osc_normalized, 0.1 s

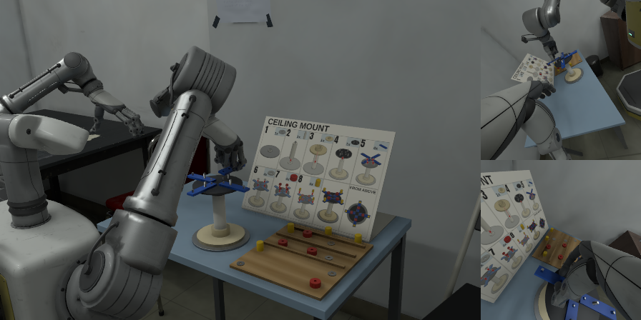R 602 38 190, 19 18 -96, 4 -98 -17, 6, tips 17 35 123, 19 67 124, 7 48 68, -11 46 60. L 509 449 235, 0 0 -100, -36 93 0, 104, tips 6 35 118, 25 -136 118, 7 -137 118, -12 -138 114. Base. Camera -252 -830 611, 68 66 -31, 68 -73 -5

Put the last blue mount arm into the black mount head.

[0.000, 0.005, -0.006, 0.000, 0.000, 0.000, 1.00, 0.000, 0.000, 0.000, 0.000, 0.000, 0.000, 0.000, 0.000, 0.000, 0.000, 0.000, 0.000, 0.000, 0.000, 0.000, 0.000, 0.000, 0.000, -1.00, 0.000, 0.000, 0.000, 0.000, 0.000, 0.000, 0.000, 0.000, 0.000, 0.000, 0.000, 0.000, 0.000, 0.000, 0.000]
